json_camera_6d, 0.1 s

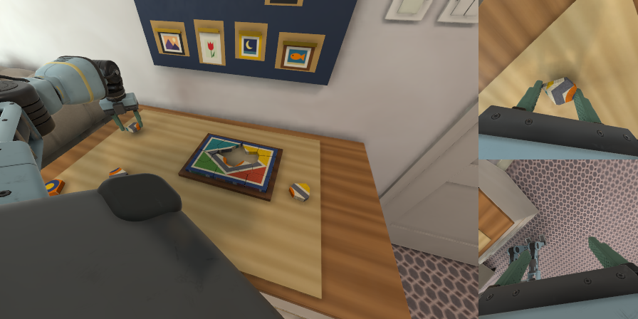R 489 250 -44, 0 70 71, 73 49 -48, 110. L -437 -138 738, 0 70 72, 93 -27 25, 59. Base. Head 43 46. Camera 477, 0 -70 -71
{"right": {"position": [0.489, 0.250, -0.044], "rotation": [0.681, -0.524, 0.512, 0.732, 0.486, -0.477], "gripper": 0.110}, "left": {"position": [-0.437, -0.138, 0.738], "rotation": [-0.367, -0.666, 0.649, 0.930, -0.266, 0.254], "gripper": 0.059}, "base": [0.000, 0.000, 0.000], "head": [0.749, 0.796]}

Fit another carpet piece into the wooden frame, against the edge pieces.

{"right": {"position": [0.489, 0.251, -0.044], "rotation": [0.681, -0.524, 0.512, 0.732, 0.486, -0.476], "gripper": 0.110}, "left": {"position": [-0.409, -0.143, 0.721], "rotation": [-0.226, -0.698, 0.680, 0.974, -0.164, 0.155], "gripper": 0.057}, "base": [0.000, 0.000, 0.000], "head": [0.749, 0.796]}
